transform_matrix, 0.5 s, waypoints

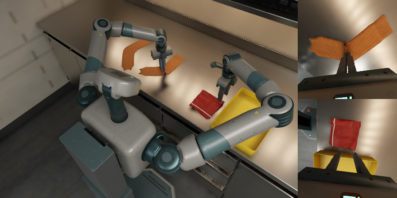R 617 -174 1032, 0 0 -100, 100 0 0, 50. L 647 283 947, 1 -3 -100, 87 -49 2, 4. Base. Camera -229 -489 2060, 43 47 -77, 67 -74 -7
right matrix: 0.002 1.000 -0.002 0.617 1.000 -0.002 0.001 -0.174 0.001 -0.002 -1.000 1.032; gripper: 0.050
left matrix: 0.492 0.871 0.005 0.647 0.870 -0.492 -0.029 0.283 -0.023 0.019 -1.000 0.947; gripper: 0.004
base: 0.000 0.000 0.000

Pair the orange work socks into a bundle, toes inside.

right matrix: 0.002 1.000 0.000 0.615 1.000 -0.002 0.001 -0.173 0.001 0.000 -1.000 1.033
left matrix: 0.155 0.987 0.045 0.638 0.967 -0.142 -0.213 0.276 -0.204 0.077 -0.976 1.041; gripper: 0.000
